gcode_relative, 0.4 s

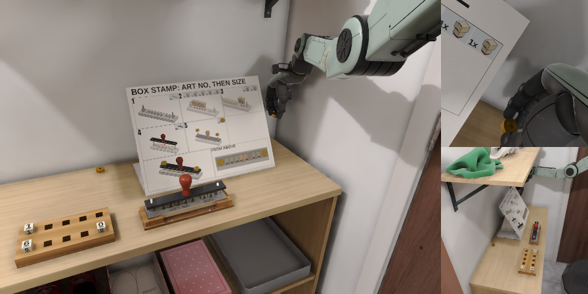R 857 28 140, -2 0 -100, 97 22 -2, 16, tips 19 38 148, 31 75 150, 8 73 150, -14 51 68. Camera -139 291 508, 89 -6 -45, -6 -100 3

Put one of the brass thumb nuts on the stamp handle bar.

G91 G1 X-25.9 Y-5.6 Z-0.5 A0.0 B0.0 C0.0 S1.5
